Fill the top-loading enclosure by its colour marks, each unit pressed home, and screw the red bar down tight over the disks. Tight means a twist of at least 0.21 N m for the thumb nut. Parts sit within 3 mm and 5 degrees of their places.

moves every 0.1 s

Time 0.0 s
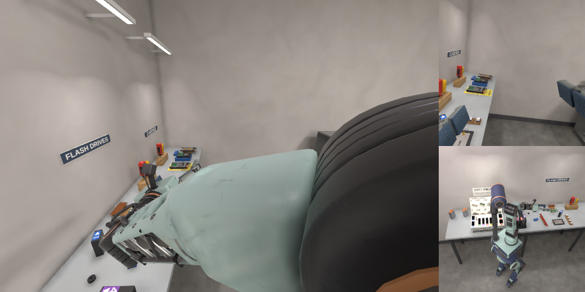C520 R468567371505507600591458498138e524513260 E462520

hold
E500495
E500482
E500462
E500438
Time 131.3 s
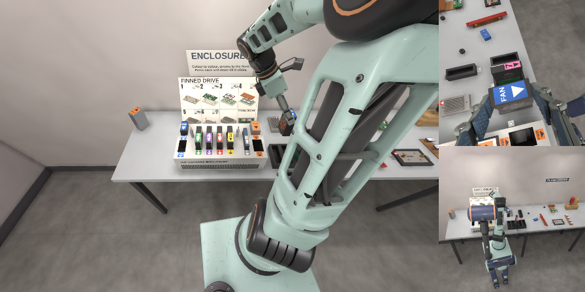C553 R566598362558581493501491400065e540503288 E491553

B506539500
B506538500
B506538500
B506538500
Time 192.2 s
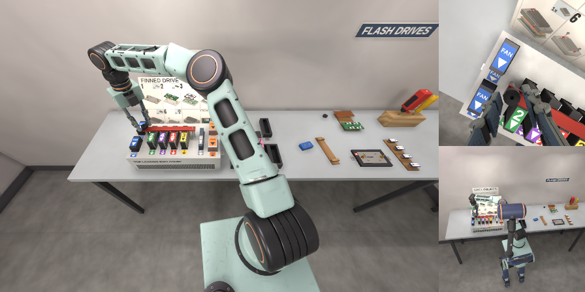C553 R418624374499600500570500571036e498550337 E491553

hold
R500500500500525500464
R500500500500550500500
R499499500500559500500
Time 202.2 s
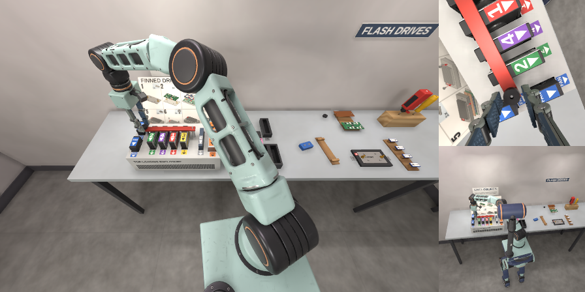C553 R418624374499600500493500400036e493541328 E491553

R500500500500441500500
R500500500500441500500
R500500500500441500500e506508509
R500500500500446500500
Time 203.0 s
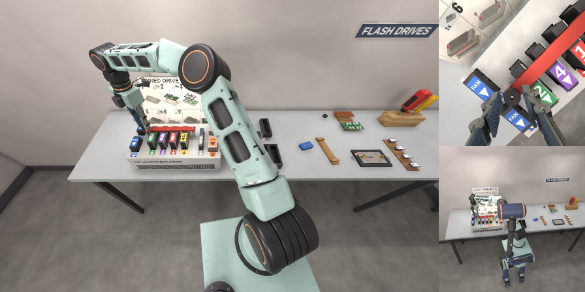C553 R418624374499600500585500448036e496546333 E491553

R500499500500523500464
R500500500500546500500
R500500499500554500500
R499500500500555500500e496495494
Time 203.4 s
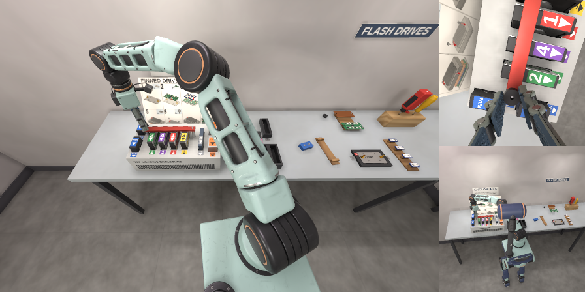C553 R419624374499600500537500407025e495543330 E491553

R499500500500555500500
R499500500500555500500
R499500500500554500500
R499500500500554500500
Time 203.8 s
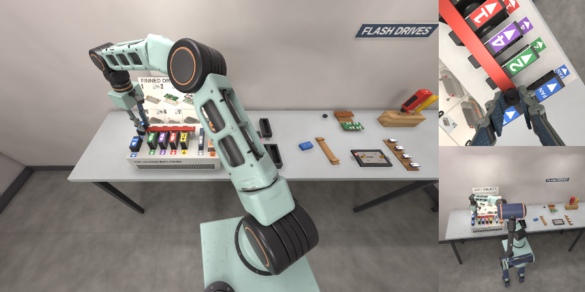C553 R418624374499600500456500410025e492541327 E491553

R499500501500554500500
R499500501500555500500e495498494
R500500501500555500500
R500500501500553500500
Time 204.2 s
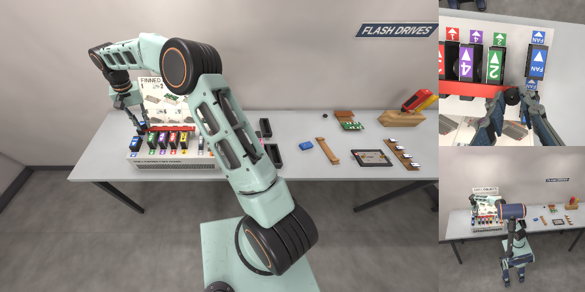C553 R418624374499600500404499473025e490539324 E491553

R500500501500542500500
R500500501500531500500
R500500501500527500500
R500500501500526500500
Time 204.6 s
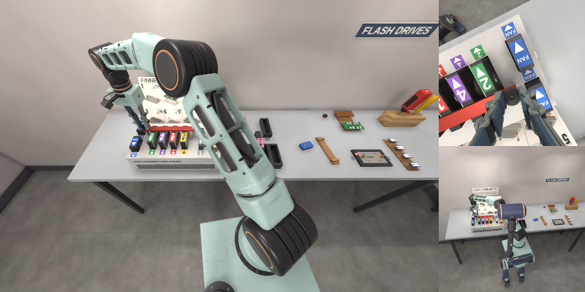C553 R418624374499600500402499522025e488537322 E491553

R500500501500526500500
R500500501500525500500
R501500501500526500500
R501500501500526500500
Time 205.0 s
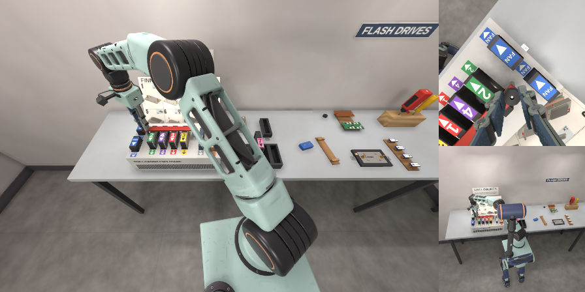C553 R418624374499600500418499558025e486537320 E491553

R501500501500526500500
R501500501500526500500
R501500501500526500500e498500500
R501500501500526500500
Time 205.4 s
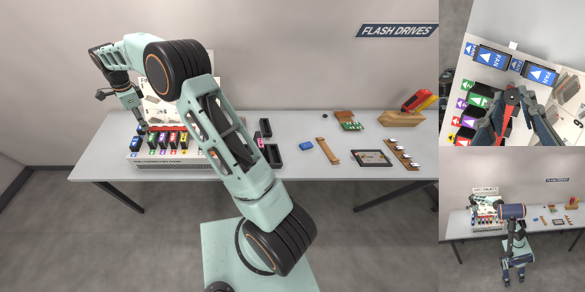C553 R418624374499600501447499585025e485536318 E491553

R501500501500526500500
R501501501500526500500
R501501501500526500500
R500500500500494500500
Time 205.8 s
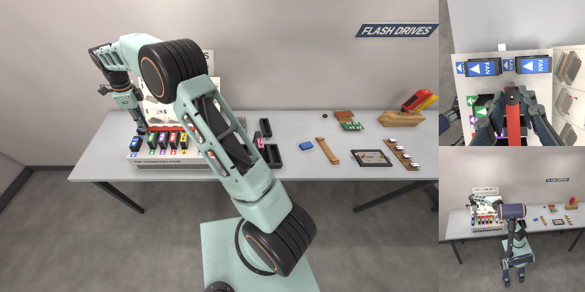C553 R418624374499600501477499597025e484536317 E491553

hold
hold
hold
hold
R500500500500507500500
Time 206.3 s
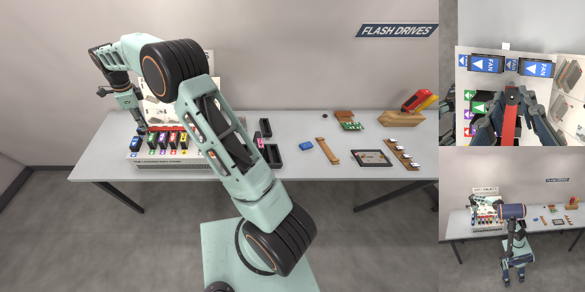C553 R418624374499600501465499594025e484536317 E491553

R500500500500516500500
R500500500500520500500
R500500500500519500500
R500500500500513500500
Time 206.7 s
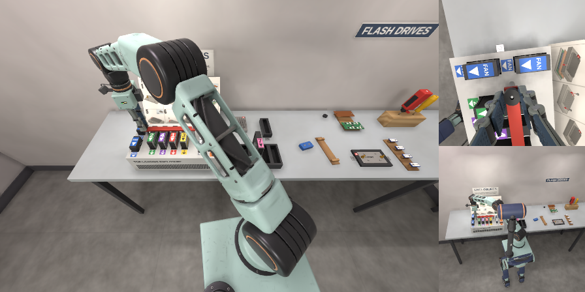C553 R418624374499600501488499599025e483536316 E491553

hold
hold
R500500500500501500512
hold
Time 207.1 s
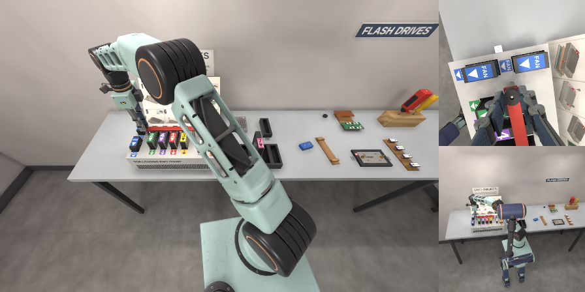C553 R418624374499600501492499600026e483536316 E491553

hold
R500500500500501500500
R500498500
R500490500
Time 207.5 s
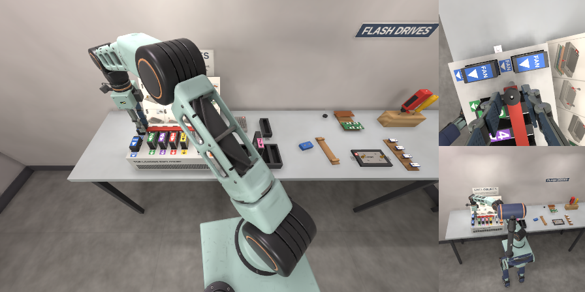C553 R418624374499600501493499600037e483536316 E491553

R500481500
R500472500
R500468500
R500474500
